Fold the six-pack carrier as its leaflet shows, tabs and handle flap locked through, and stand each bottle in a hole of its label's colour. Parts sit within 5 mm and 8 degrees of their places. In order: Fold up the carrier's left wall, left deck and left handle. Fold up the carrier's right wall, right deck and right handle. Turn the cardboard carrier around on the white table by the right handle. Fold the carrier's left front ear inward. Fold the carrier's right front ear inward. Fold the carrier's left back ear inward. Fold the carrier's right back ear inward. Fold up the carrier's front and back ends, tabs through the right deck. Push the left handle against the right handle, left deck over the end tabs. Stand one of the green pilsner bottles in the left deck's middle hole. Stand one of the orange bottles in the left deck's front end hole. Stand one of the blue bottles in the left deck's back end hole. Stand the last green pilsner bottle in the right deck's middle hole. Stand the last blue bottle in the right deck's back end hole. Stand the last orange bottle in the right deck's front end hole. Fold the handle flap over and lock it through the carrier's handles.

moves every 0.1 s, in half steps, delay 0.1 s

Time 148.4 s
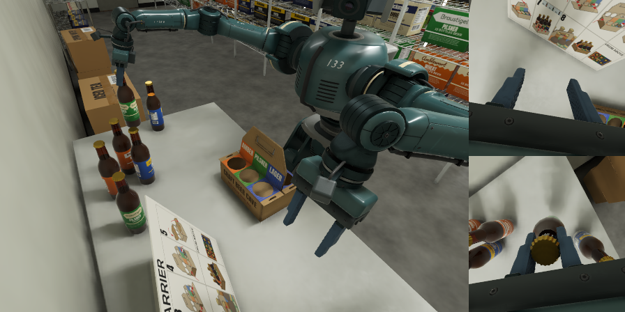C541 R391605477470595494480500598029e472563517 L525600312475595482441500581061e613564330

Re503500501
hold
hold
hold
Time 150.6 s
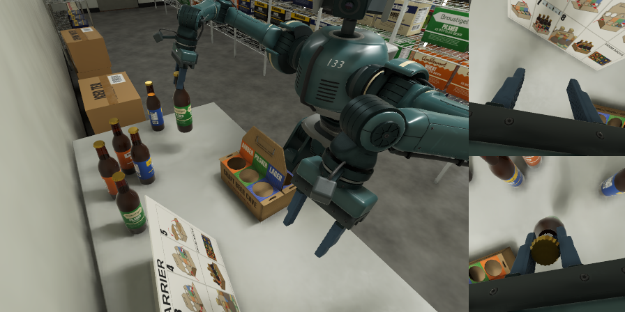C541 R450603461472595487458500591029e482559540 L525600312475595482441500581061e613564330

R607496472500488500500
R607498472500488500500
R607498472502488499500
R607496472502488499500e497464462
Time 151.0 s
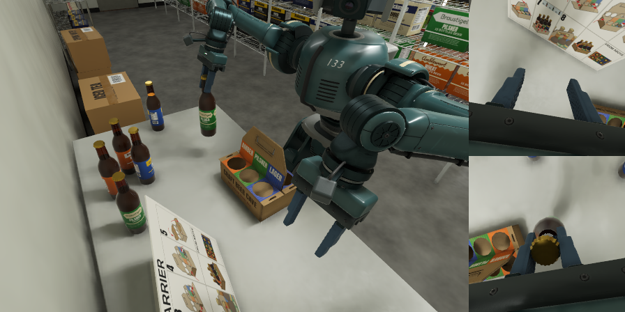C541 R473603454473595484450500586029e482557538 L525600312475595482441500581061e613564330

R607496472500488500500e499458457
R606496472500488500500e499456446
R605498471500488500500e502452432
R604498462499488498500e505450420
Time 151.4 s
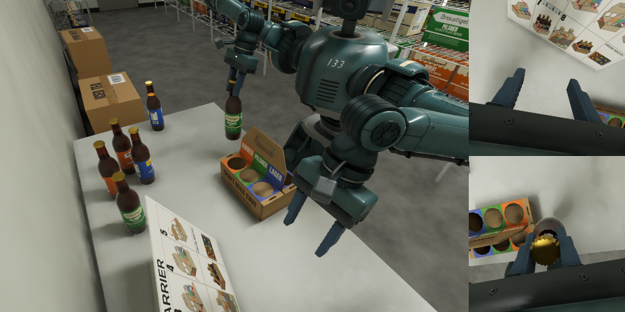C541 R497603448475595482442500581029e481548529 L525600312475595482441500581061e613563330

R598498450499488498500e509450405
R590496436495488498500e514456396
R580496422489486494500e512472406
R568498415485486489500e509490418
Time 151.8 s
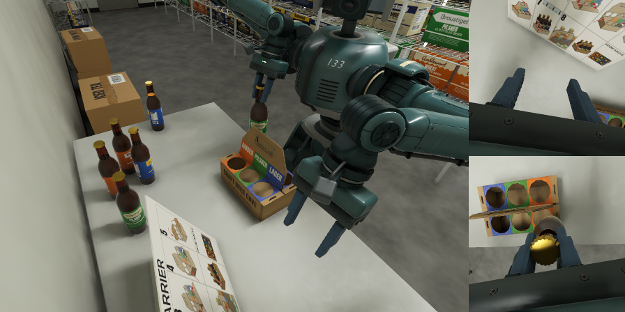C541 R518603436478595477435503576029e483538509 L525600312475595482441500581061e613563330

R531506426481488486500e494514455
R492516440479492485500e476534495
R480512467485496491500e480530509
R489502489e491514504
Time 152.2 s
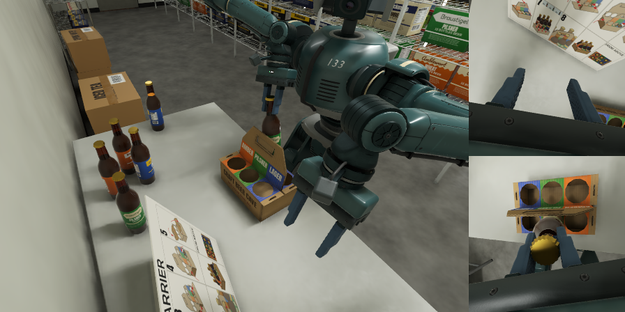C541 R522605421489592463430519569029e482540498 L525600312475595482441500581061e613563330

R498496496e498504501
Re501500502
hold
hold
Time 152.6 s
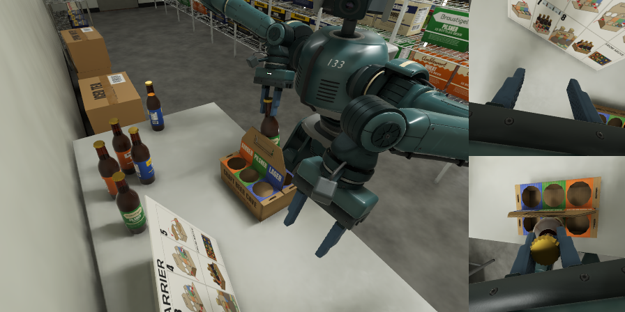C541 R521606421489592462430519568029e481542499 L525600312475595482441500581061e613564330

R498504496498500496500
R497512493498500494500
R495514498
R495510504
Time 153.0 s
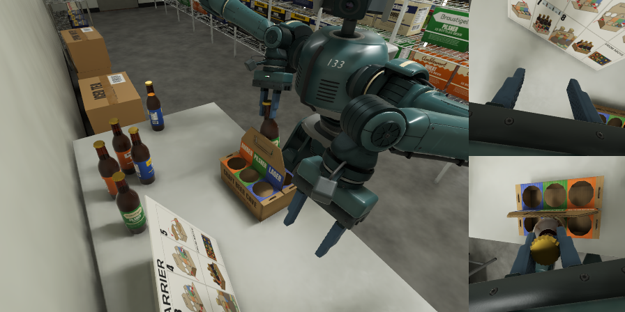C541 R521608420491592462430522568029e480543499 L525600312475595482441500581061e613564330

R496508510
R495508513
R495510509
R497512503
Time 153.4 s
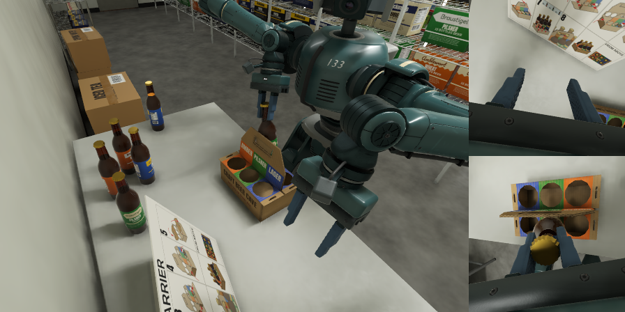C541 R519610422491592462430522568029e479545500 L525600312475595482441500581061e613564330

hold
R501500502
hold
hold
R508508488508500503500
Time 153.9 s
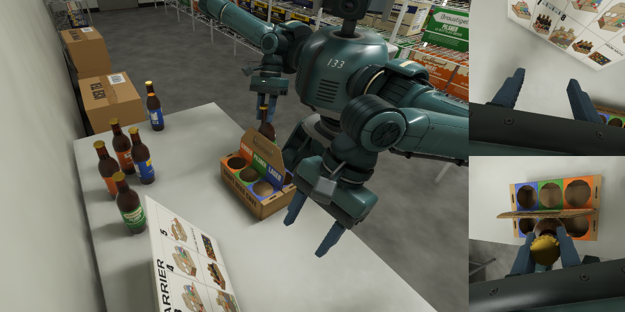C541 R519612422491592462430522568029e478546500 L525600312475595482441500581061e613564330

R515520479514500507500
R519526472515500509500
R517526473513500510500
R515530479510500509500
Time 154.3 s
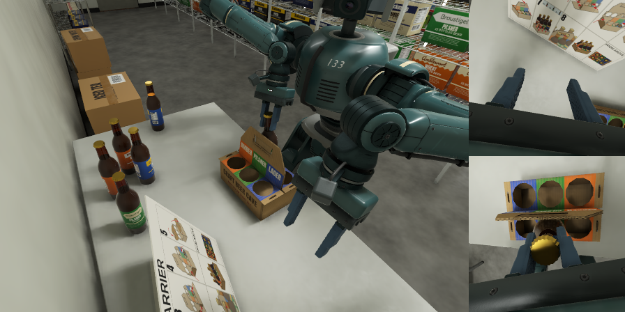C541 R522617417485595471429510570029e481544488 L525600312475595482441500581061e613564330

R513536484509500507500e520502444
R508540488508500503500e515508454
R506542493505500502500
R503536497
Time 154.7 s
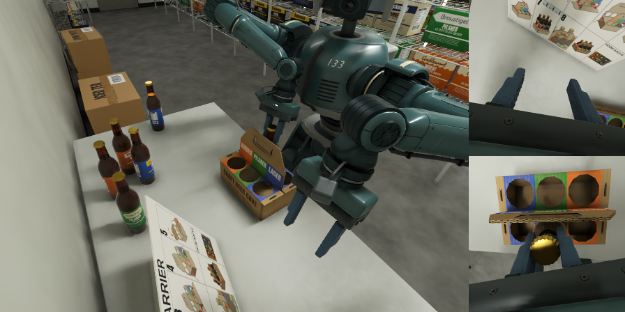C541 R524626414481596478429502570029e485545475 L525600312475595482441500581061e613563330

R502528499501498502517
R501514502
hold
hold
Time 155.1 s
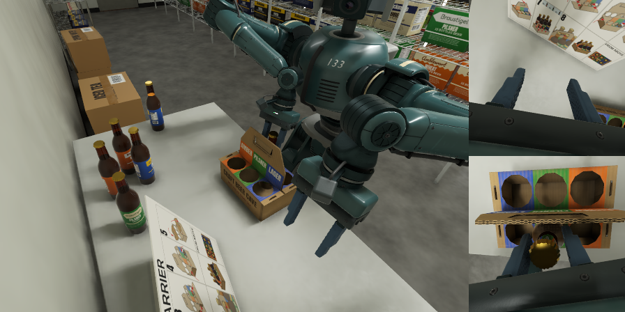C541 R525631413480595478428501570046e485547471 L525600312475595482441500581061e613563330

R500500500
hold
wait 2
R500454500
R496410500500502500500
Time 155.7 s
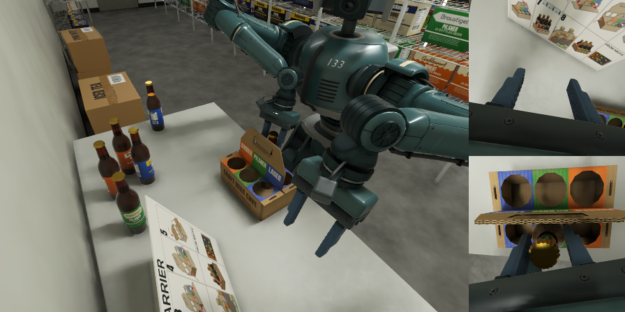C541 R525630414480596479428501570046e485548471 L525600312475595482441500581061e613563330

R471410504
R443436509499504503503
R414466513499506503500
R397490513499508503500
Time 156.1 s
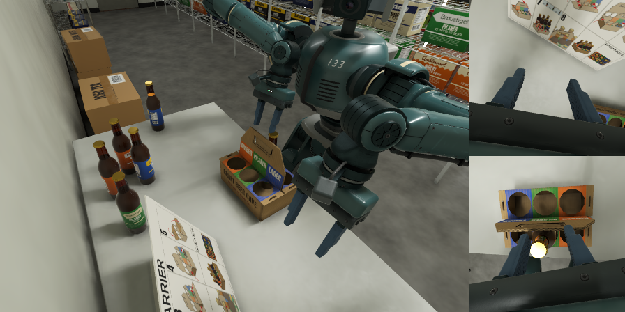C541 R516613415478595478430501572049e484542482 L525600312475595482441500581061e613564330

R391500514497510503500e478516566
R389500515498510505500
R390498516498508505500
R390500516498508505503
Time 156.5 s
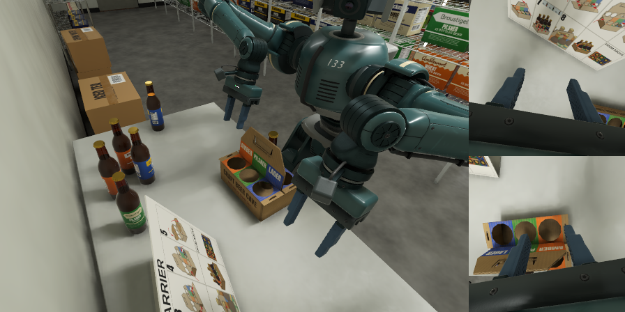C541 R492613418475594478435500576049e479545497 L525600312475595482441500581061e613564330

R389500515498508505500
R391500514498508505500
R389498515495510504500
R389498515495510504503e495516524
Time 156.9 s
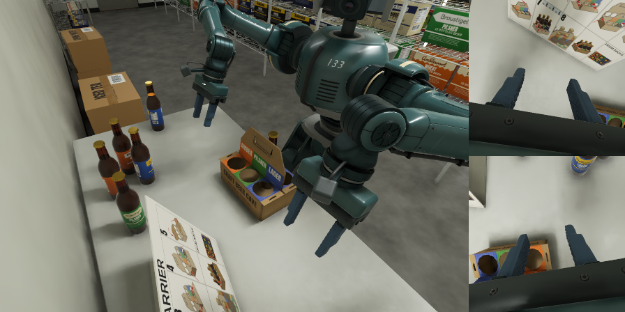C541 R467612422470593478440500580052e475551507 L525600312475595482441500581061e613564330

R391500516498508505500e495512515
R391498514498508505500e495514509
R391500514498508505500
R391500516498508505503
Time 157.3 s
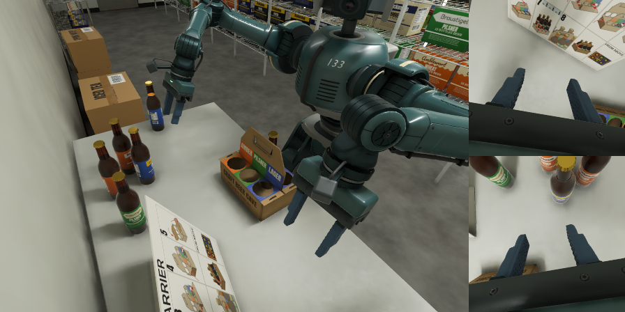C541 R442612425466592478446500584055e474555511 L525600312475595482441500581061e613563330

R391498514496508506500
R391498514496510506500
R391498514498510505500
R390498512497508503500
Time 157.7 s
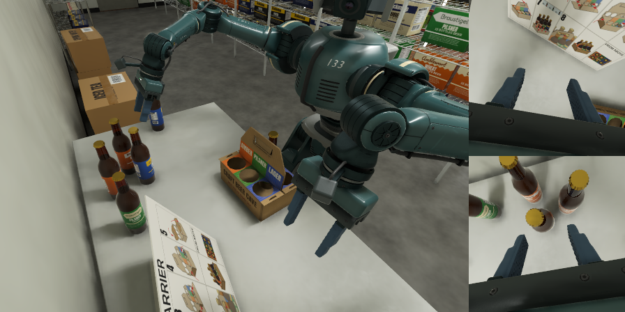C541 R418612429462590479452499587058e472560509 L525600312475595482441500581061e613564330

R388498513495508504500
R398498511496508506503
R437498505
hold
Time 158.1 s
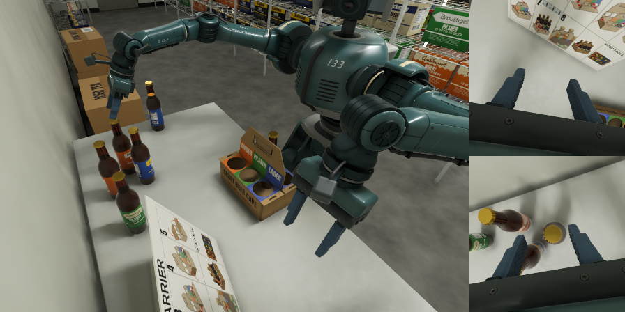C541 R395612433458589480457500590061e471565499 L525600312475595482441500581061e613564330

hold
hold
hold
hold
R497532499
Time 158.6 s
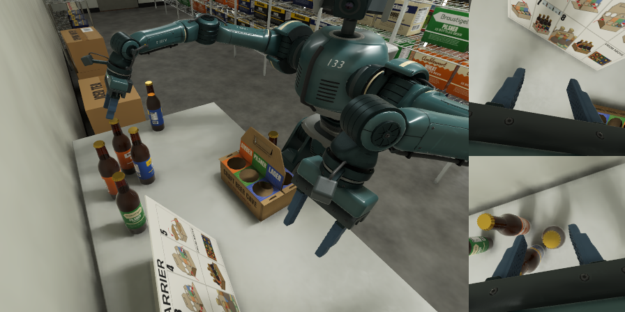C541 R395612432458588480457500590061e471566497 L525600312475595482441500581061e613564330

R496564500500500500494
R496570502
R498554501500500500494
R502546499
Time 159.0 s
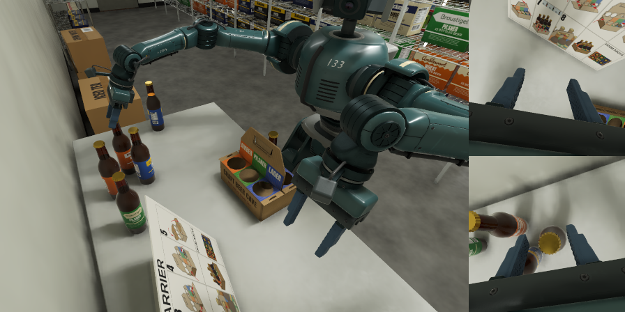C541 R394622432458588480457500590055e470571497 L525600312475595482441500581061e613564330

R502540499
R500524500
hold
hold
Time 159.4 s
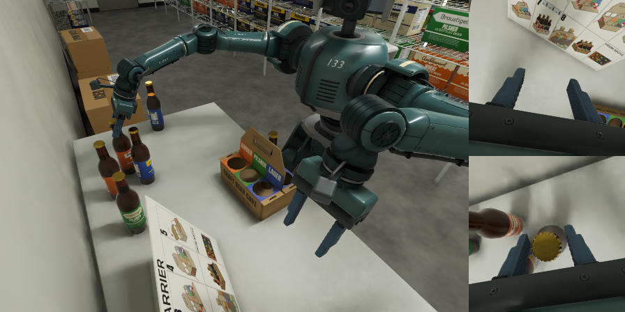C541 R394631432458588480456500590050e469575497 L525600312475595482441500581061e613564330

R500500500500500500470
hold
hold
hold
hold
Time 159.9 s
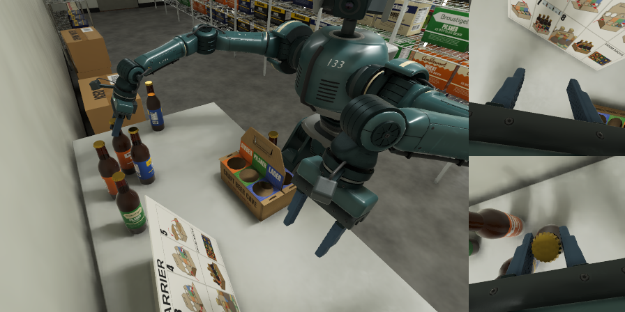C541 R394631432458588480457500590031e469575497 L525600312475595482441500581061e613564330

hold
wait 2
R501494497
R501472497
R500440500
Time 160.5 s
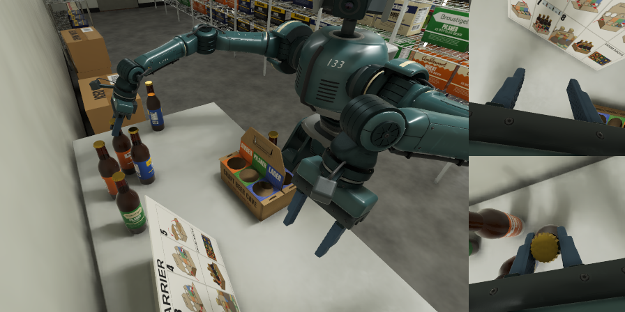C541 R394631432458589480456500590030e469575497 L525600312475595482441500581061e613564330

R498412501e507454497
R500400500e510450493
R500396500
R500406500
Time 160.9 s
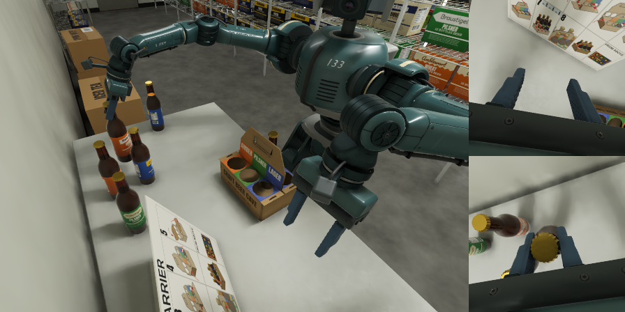C541 R394612432458589480457500590030e471567496 L525600312475595482441500581061e613564330

R502442499
R500478500
hold
R500498500
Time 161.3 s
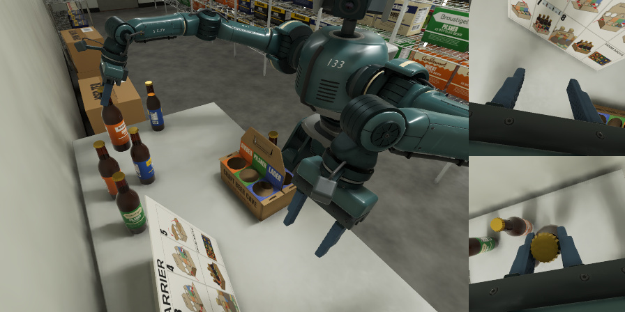C541 R394602432458589480457500590030e472562494 L525600312475595482441500581061e613564330

hold
hold
R518496521500490500500
R534496540500482500500
R542494552500478500500
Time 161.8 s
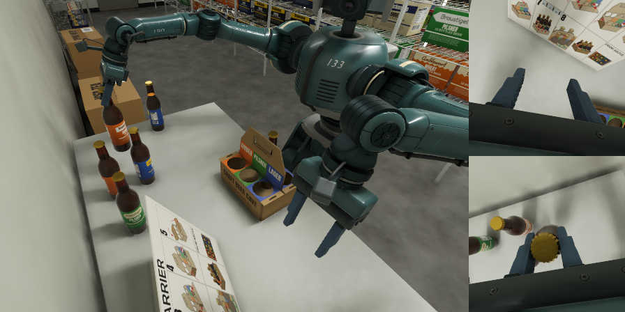C541 R395602433459589479454500589030e472561497 L525601312475595482441500581061e613564330

R539494546500478500500
R524496527500486500500
R509496507
hold
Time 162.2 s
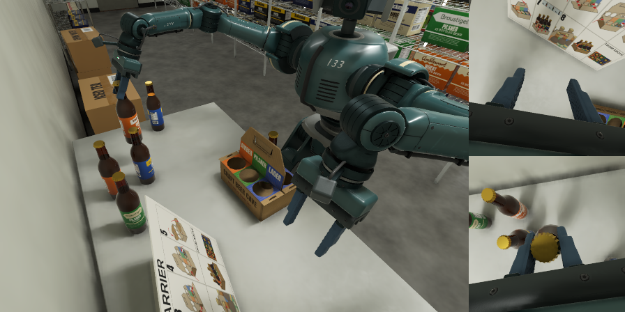C541 R402602443462588473442500581030e473561514 L525600313475595482441500581061e613564330

hold
B499500500
B491495500
B479487500
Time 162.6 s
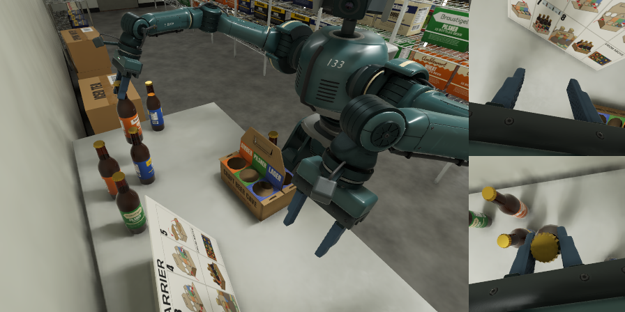C541 R403602443462588473442500581030e473561514 L525600313475595482441500581061e613564330

B468480500
B465478500
B471482500
B484490500
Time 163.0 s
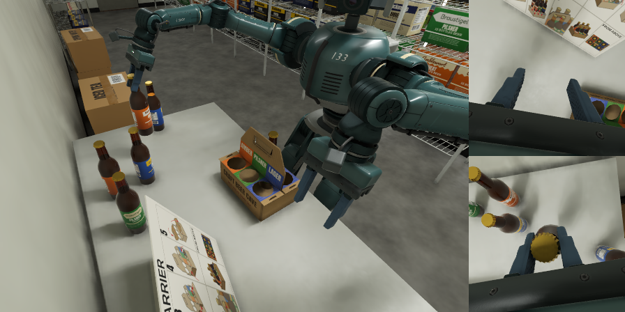C541 R410602457462588473442500581030e479561526 L533600327475595482441500581061e619564342

hold
hold
hold
hold
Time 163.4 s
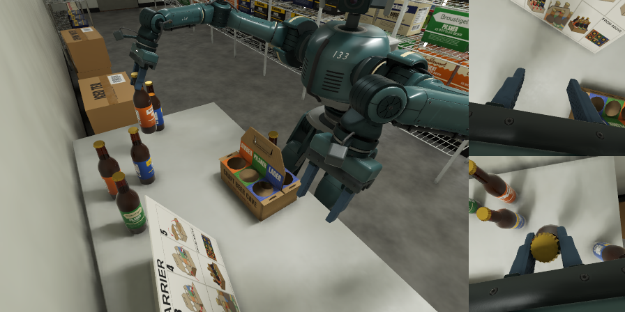C541 R411602459462589473442500581030e481561530 L534601329475595482441500581061e622564347

hold
hold
hold
hold
R547496493500498500500
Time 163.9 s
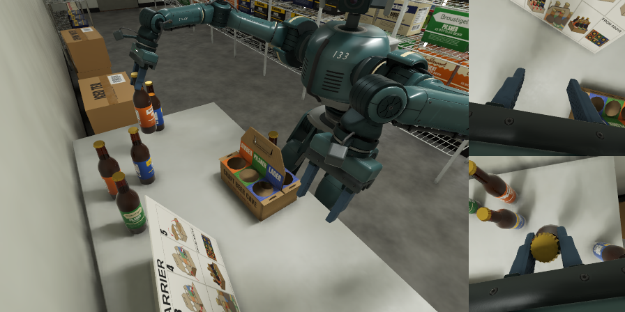C541 R411602459462588473442500581030e481561530 L534600329475595482441500581061e621564346

R592496487500496500500
R610494484500496500500
R609496484500496500500
R608498482499494498500
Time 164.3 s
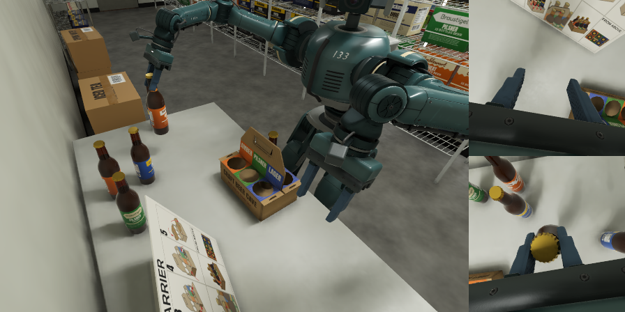C541 R427602456462588472440499580030e483559538 L534600329475595482441500581061e621564346

R608498482499494498500
R609498484500496500500e511480511
R609496484500496500500
R609496484500494500500
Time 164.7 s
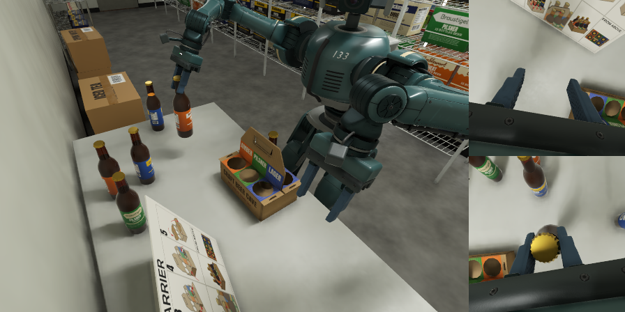C541 R450602452463588470437500578030e486556542 L534600329475595482441500581061e621564346

R606498483500494500500
R608498482500496500500
R608496482502496499500e506470473
R608496482502494499500e507466466
